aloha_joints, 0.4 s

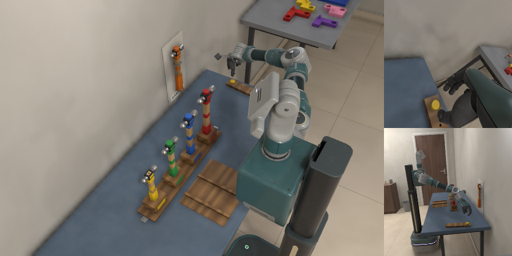R joints 95 72 -122 61 -111 40 -120, 548 -659 111, 3 -3 -100, 62 -78 4, 39, tips 14 20 124, 24 74 125, 6 74 126, -10 40 66, -22 39 59. Torso joints 620. Base. Camera -132 639 1304, 40 -54 -74, -83 -55 -4
[1.665, 1.260, -2.127, 1.067, -1.938, 0.700, -2.100, 0.41, 0.014, 0.020, 0.124, 0.024, 0.074, 0.125, 0.006, 0.074, 0.126, -0.010, 0.040, 0.066, -0.022, 0.039, 0.059, 0.620, 0.000, 0.000, 0.000]

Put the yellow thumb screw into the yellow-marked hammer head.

[1.513, 1.190, -2.130, 0.915, -1.844, 0.555, -2.129, 0.40, 0.014, 0.019, 0.124, 0.024, 0.074, 0.125, 0.006, 0.074, 0.126, -0.010, 0.040, 0.066, -0.021, 0.039, 0.059, 0.620, 0.000, 0.000, 0.000]
